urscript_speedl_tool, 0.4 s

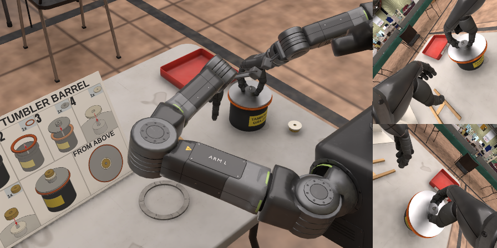R 199 939 1239, -3 100 -2, -78 -1 63, 26, tips 15 24 124, 24 65 125, 7 65 125, -10 43 56, -22 42 51. L 76 914 1121, 0 100 2, 19 2 -98, 60, tips 15 -9 125, 21 -84 125, 4 -84 125, -13 -85 122, -27 -87 109. Base. Camera 1062, 0 66 75, 100 -1 0

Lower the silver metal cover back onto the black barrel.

speedl(in_tool([0.000, 0.000, 0.003, 0.00, 0.00, 0.00]), a=5) # right
rq_move(171) # right
set_thumb([-0.006, -0.052, 0.012]) # right
set_index([0.004, 0.032, 0.008]) # right
set_middle([0.000, 0.028, 0.008]) # right
set_ring([0.000, 0.000, 0.000]) # right
set_little([0.000, 0.000, 0.000]) # right
speedl(in_tool([0.000, 0.000, 0.000, 0.00, 0.00, 0.00]), a=5) # left
rq_move(95) # left
set_thumb([0.000, 0.000, 0.000]) # left
set_index([0.000, 0.000, 0.000]) # left
set_middle([0.000, 0.000, 0.000]) # left
set_ring([0.000, 0.000, 0.000]) # left
set_little([0.000, 0.000, 0.000]) # left
set_base([0.000, 0.000, 0.000])
